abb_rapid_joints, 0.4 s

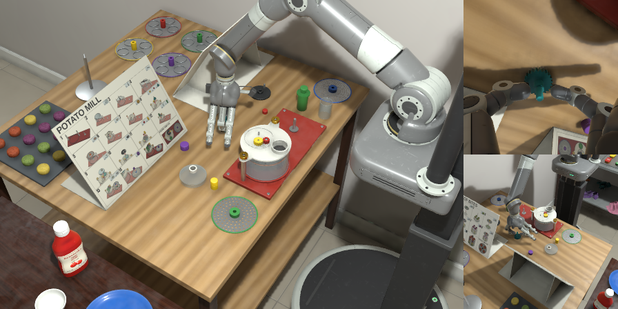R joints 4 59 2 85 -9 43 -130, 666 -12 28, -3 6 -100, -39 92 7, 28, tips 0 -27 158, 30 125 157, 0 25 160, -30 125 157. Torso joints 893. Camera -149 1188 1373, 38 -58 -72, -84 -55 0
MoveAbsJ [4.3,59.5,2.2,85.1,-8.5,43.2,-129.7], vmax, fine, tool0;
g_MoveTo 28.2;
Set_thumb [0.0,-26.8,157.9];
Set_index [30.3,124.6,157.0];
Set_middle [0.0,24.6,160.0];
Set_ring [-30.3,124.6,157.0];
Set_torso [893.1];

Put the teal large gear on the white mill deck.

MoveAbsJ [4.4,60.3,2.3,84.9,-8.4,42.2,-129.5], vmax, fine, tool0;
g_MoveTo 28.0;
Set_thumb [0.0,-26.6,157.9];
Set_middle [0.0,24.9,160.2];
Set_ring [-30.3,124.5,157.0];
